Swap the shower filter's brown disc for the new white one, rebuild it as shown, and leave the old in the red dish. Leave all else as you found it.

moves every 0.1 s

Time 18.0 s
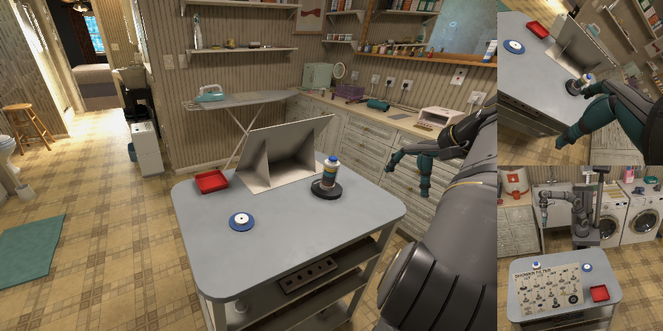C531 R588569354500600500478500598080t513490603i518589604m503590605e545554280

R500500501
B501497501
B503490503
B506479506
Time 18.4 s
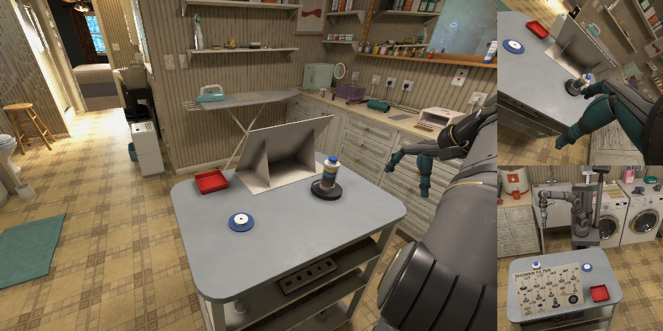C530 R588569354500600500478500598080t513490603i518589604m503590605e545554279

B510468510
B513458513
B516450515
B518442517
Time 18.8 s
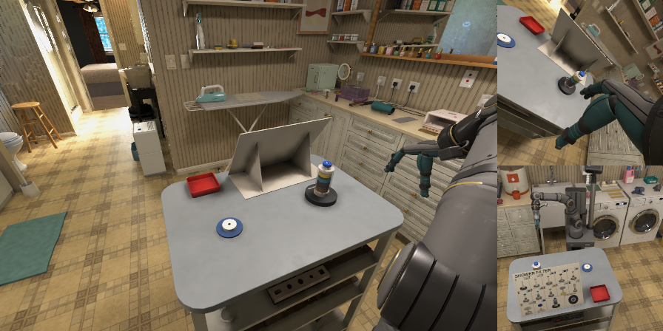C530 R588569354500600500478500598080t513490603i518589604m503590605e543554278

R501500501 B520436519
B521432521
B522430522
B523430522
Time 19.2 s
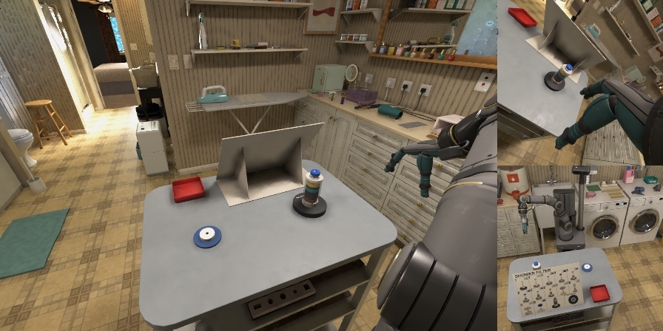C530 R588569354500600500478500598080t513490603i518589604m503590605e542554278

B522431521
B521434520
B519439518
B517446516
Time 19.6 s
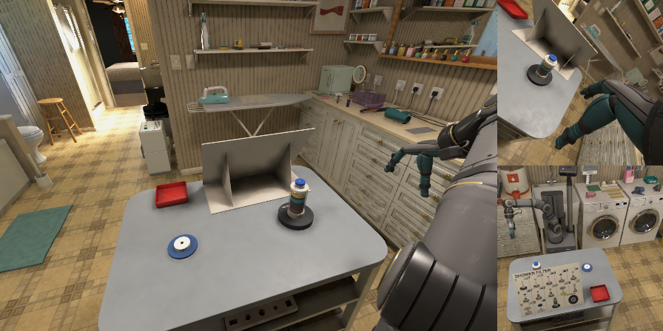C531 R588569354500600500478500598080t513490603i518589604m503590605e542554278

B514454514
B511463512
B508473508
B505485504
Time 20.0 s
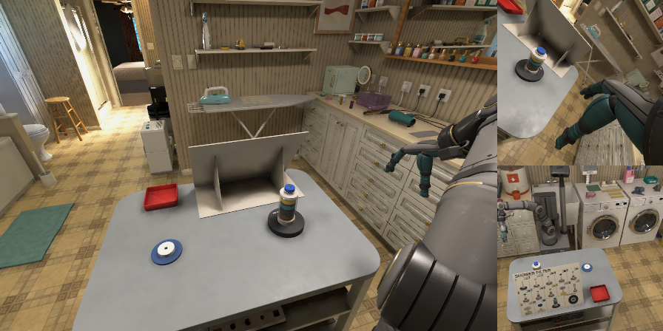C531 R588570354500600500478500598080t513490603i518589604m503590605e543554279

hold
hold
hold
hold
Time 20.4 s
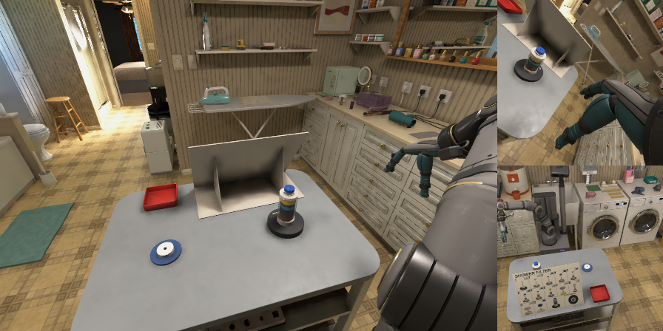C531 R588569354500600500478500598080t513490603i518589604m503590605e545554280

hold
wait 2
R500496501e500496500
R500490501e500490500
R500480501e500481500
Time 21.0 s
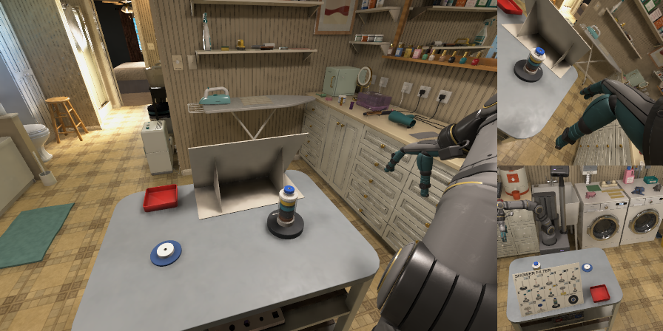C531 R588569354500600500478500598080t513490603i518589604m503590605e545555280

R500472500e501475501
R500466500e502473502
R500467500e502473502
R500470501e501473501
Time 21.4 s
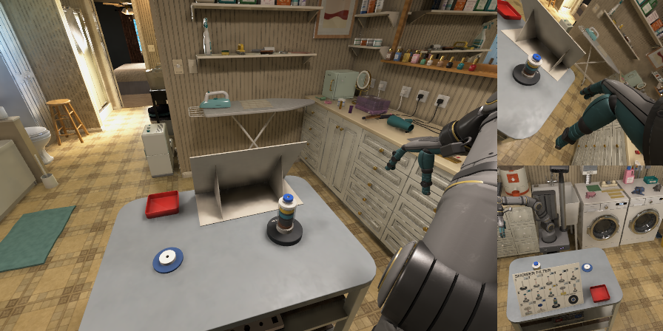C531 R588568354500600500478500598080t513490603i518589604m503590605e545555280

R500472501e500472500
R500472501e500471500
R500472501e500471500
R500471501e500471500
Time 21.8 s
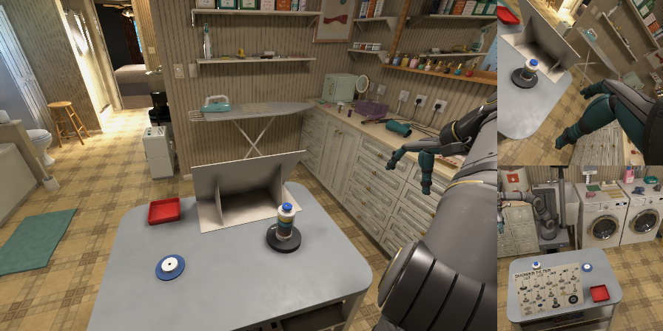C531 R588568354500600500478500598080t513490603i518589604m503590605e545555280

R500474501e499471499
R500480501e497473497
hold
hold
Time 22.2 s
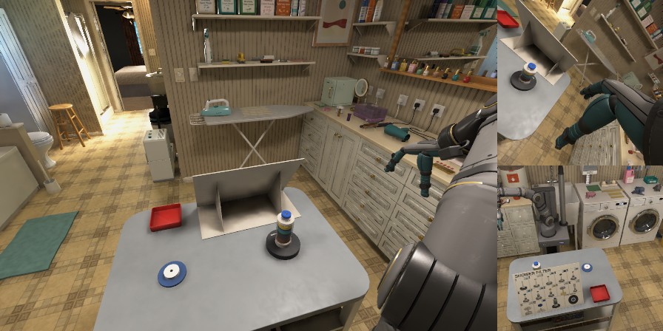C530 R588569354500600500478500598080t513490603i518589604m503590605e545554280

hold
hold
R494499503t500504501i500497501m500496500
R488498507500501500500t500509501i500491501m500491500
R478498513t500511501i500489501m500488500
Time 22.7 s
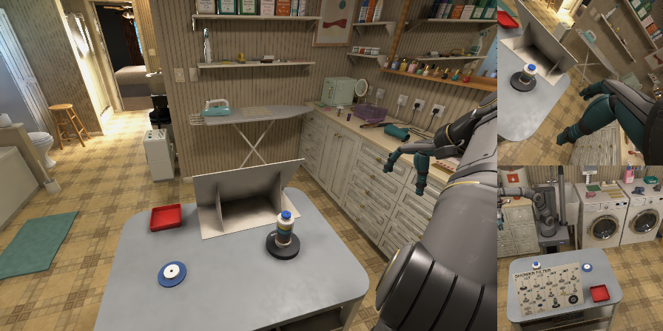C531 R586569355500600500479500598074t513496605i518582606m503584605e544554279

R471499518500502500500t500511500i500489500m500488500
R461503523500503500500t500512501i500494501m500497500
R454508527500504500500t500501500i500500499m500499500
R448515530500505500500t500506500i500498500m500498500
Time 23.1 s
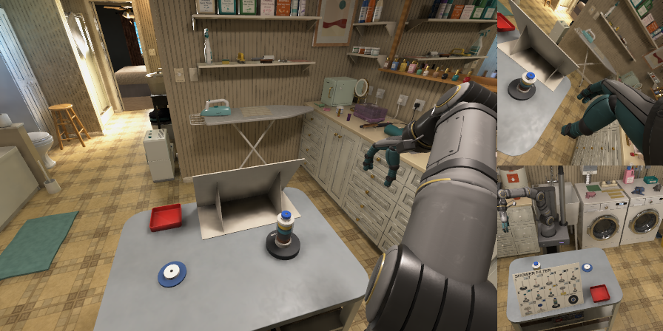C531 R574570362500600500482500598058t513505605i518575606m503577605e540553278

R446521532500506500500t501524497i500485499m500490499
R447528531500506500500t500499500i500498500m500498500
R448534530500506500500t500493500m500501500
R451539529500506500500m500503500
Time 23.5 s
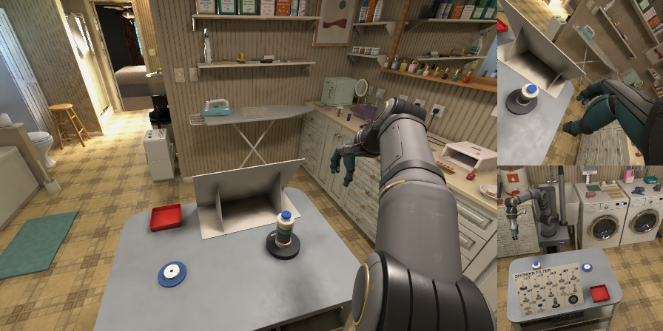C531 R557580372500600500489500599052t513508605i518572605m503573605e536552276

R453542528500506500500m500501500
R456545526
R458547524501503500500
R461547522501502500500
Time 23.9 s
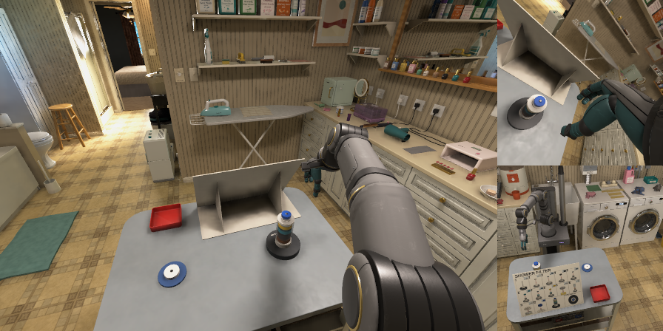C531 R543594380500600500494500600056t513505605i518573605m503574605e534552277

R466544520
R472538516
R478532513500500500500
R485523509
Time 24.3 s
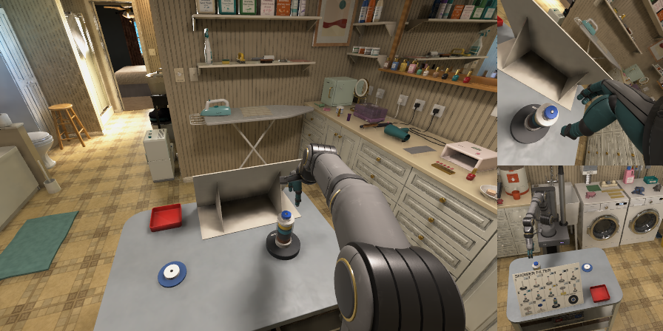C531 R533606385500600500495500600056t513505605i518573605m503574605e533553281

R490516506
R494508504
R497504502
hold
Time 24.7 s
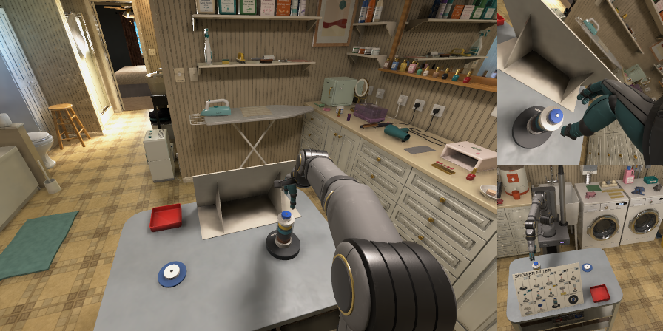C531 R531610386500600500494500600056t513505605i518573605m503574605e533553283

hold
hold
hold
hold
R501500501
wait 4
R500504501500519500500
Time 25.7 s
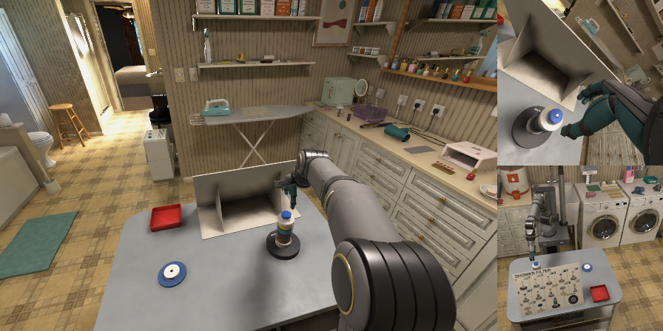C531 R531610387500600500495500600056t513505605i518573605m503574605e533553283

R500508501499538500500
R498511502500555500500
R498511503500563500500
R499510504501567499500
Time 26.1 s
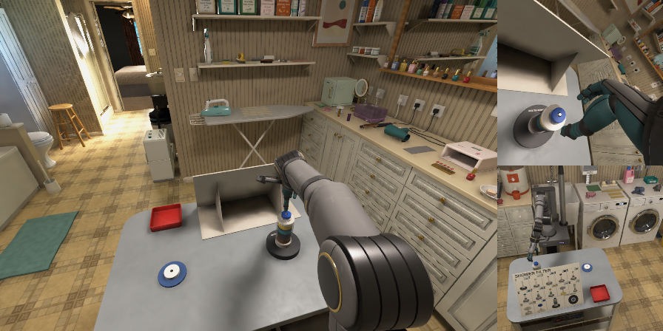C531 R531613387499600498549502587056t513505605i518573605m503574605e530554285

R499509504501568498500
R499509504501568498500
R499509503501568498500
R500510502500568498500
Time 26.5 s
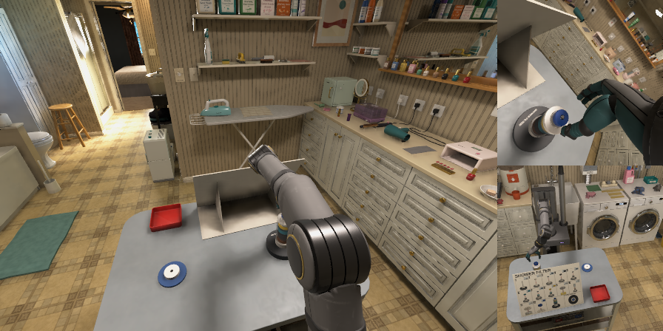C531 R531616388499600500595501530056t513505605i518573605m503574605e524560299

R500512500500566499500
R499512500499556499500
R499512499499542499500
R499509499499525499500
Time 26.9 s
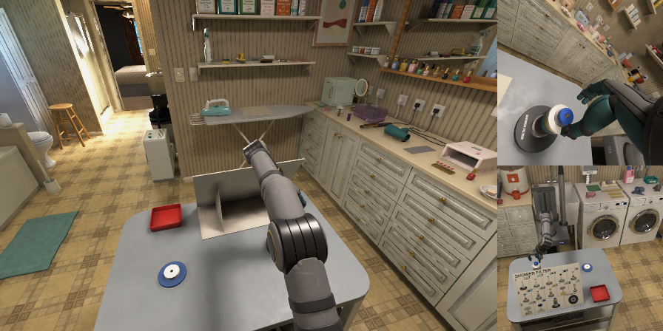C531 R530620388500600500596500470056t513505605i518573605m503574605e519575315

hold
R501502500500504500500
hold
R501500500
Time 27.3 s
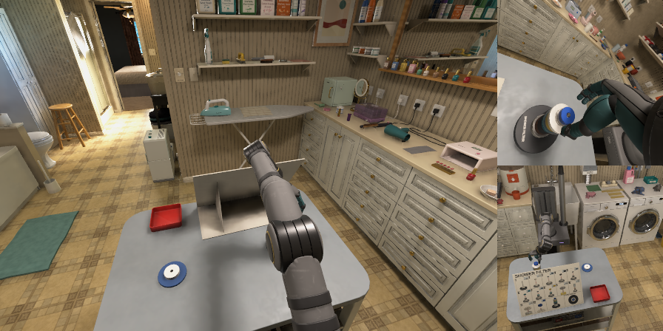C531 R530621388500600500593500464056t513505605i518573605m503574605e519579318

hold
hold
hold
R500504500t500503500i500495500m500495500
R500509500
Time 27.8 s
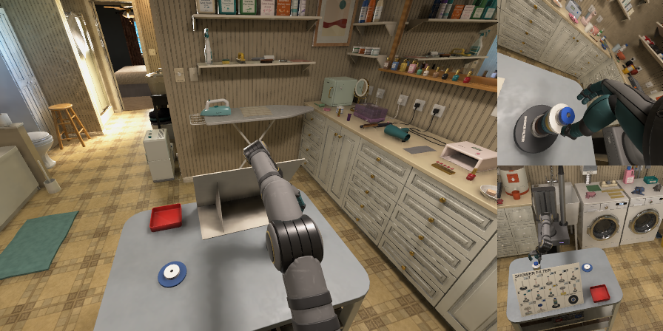C531 R530621388500600500593500464055t513505605i518572605m503573605e519579318

R500514500t500503500i500495500m500495500
R500516500t500503500i500496500m500495500
R500514500t500503500
R500511500t500503500
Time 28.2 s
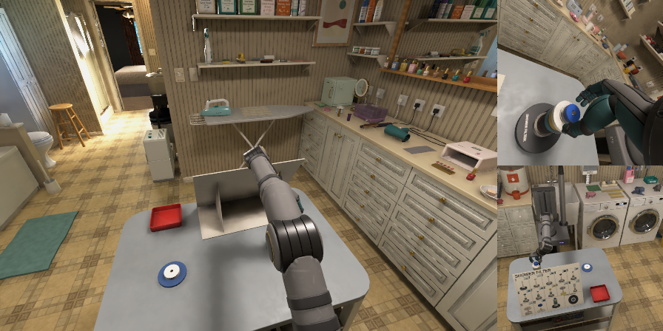C531 R530626388500600500593500464045t513509605i518566605m503566605e519579318

Rt500504500
Rt500502500i500498500m500499500
Rt500511498i500492499m500496499
Rt500504500i500497500m500497500
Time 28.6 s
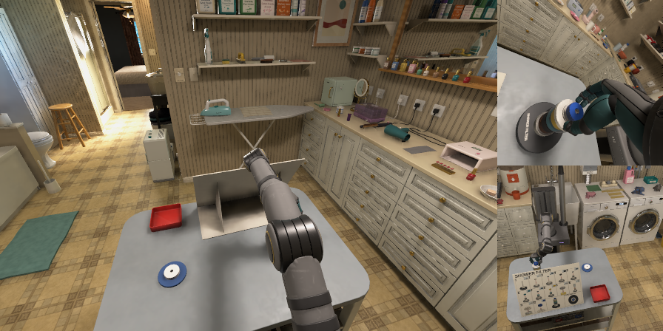C531 R530627388500600500593500464040t513512605i518565605m504565605e519579318

Rt500507500i500495500m500493500
Ri500496500m500496500
Rt500504500i500495500m500495500
Rt500499500i500495500m500495500
Rt500508498i500496499m500498500
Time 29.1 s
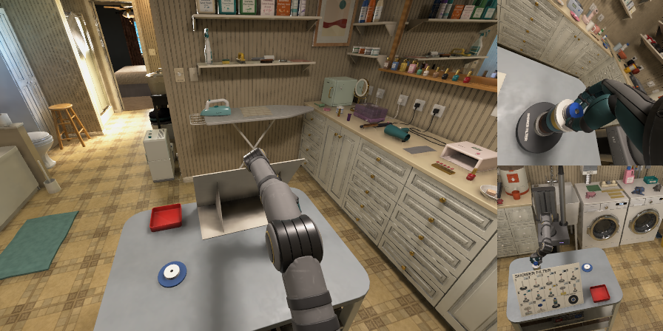C531 R530627388500600500593500464027t513518605i518558606m504557605e519579318

Rt501519495i500490497m500496498
Rt502525492i499487495m500495497
Rt502519495i499489497m500496498
R501500500t502519495i499488497m500494499
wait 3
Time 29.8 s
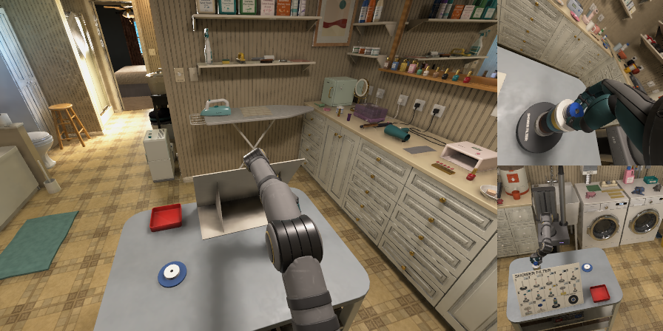C531 R530627388500600500593500464024t513520604i518557605m503557605e519579318

R501500500500477500500e506476482
R501499500500454500500
R501499499500434500500t502520494i500487496m501494498
R501499499500427500500
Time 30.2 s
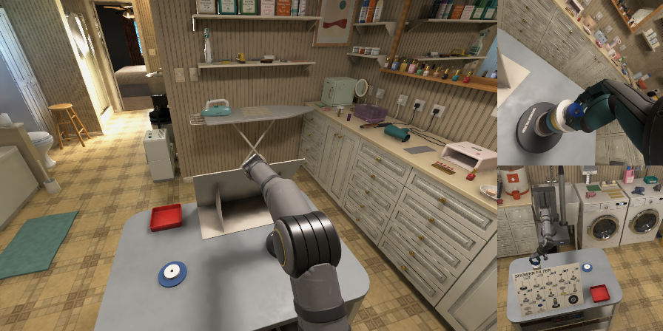C531 R530627388500600500599500511024t513520605i518557605m503556605e521569310

R501499500500425500500t501524492i500486495
R501499500500425500500t502526491i499485495m500493497
R501499500500426500500t502527490i499484495
R500499500500428501500
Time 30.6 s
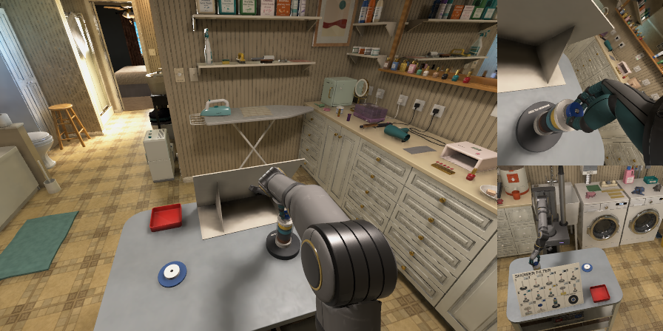C531 R530627388500600499559501581023t513521604i518557605m503556605e528557293

R501499500500432501500i499483494
R501499501501436501500
R501500501501439500500e533502499
R501500501501439500500
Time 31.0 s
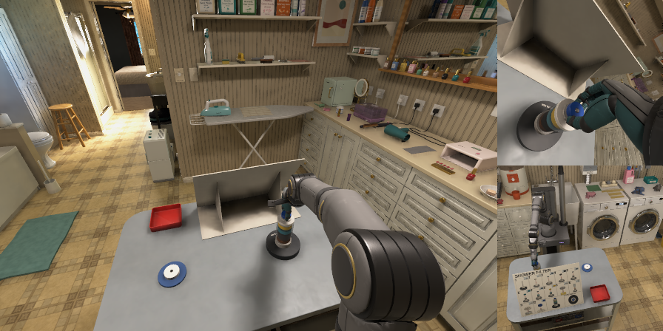C531 R530627388501600499492501600023t513522604i518558605m503557605e535555288

R501499501501437501500
R501499502500432502500
R500498502500428503500
R500498502500426503500
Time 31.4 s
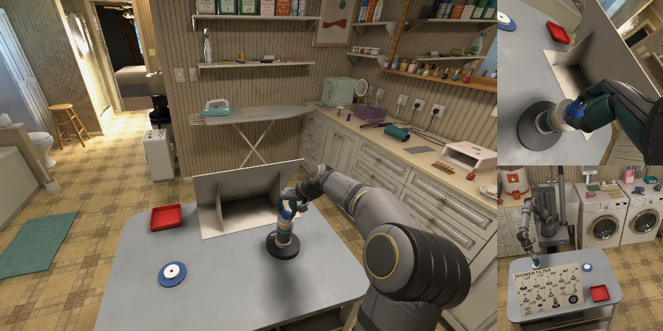C531 R530627388502600500427502568023t513521604i518557605m503556605e550561295

R500498501500425502500
R500498501500426502500
R500499501500429501500t501521493i499486496m501494498
R500499500499448501500t500508498i500494499m500498499
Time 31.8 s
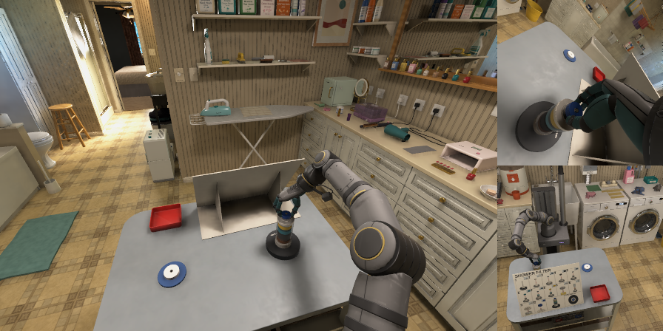C531 R530627388500600501400500494023t515521604i518558605m503556605e557578312

Rt499500500i500501500m500501500
R500499499499489500500t498499500m500502500
Rt499499500i500502500m500502500
Rt499498500i500502500m500503500
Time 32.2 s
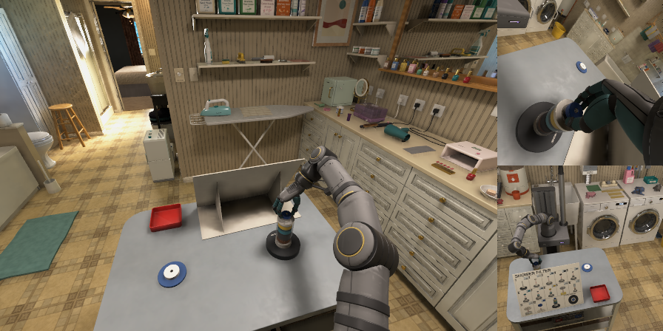C531 R530627388500600500403500478027t514519605i518560605m503558605e553586319

Rt500496500i500504500m500504500
Ri500503500
Rt499497500i500501500
Rt499499500
Rt499500500
Rm500501500
hold
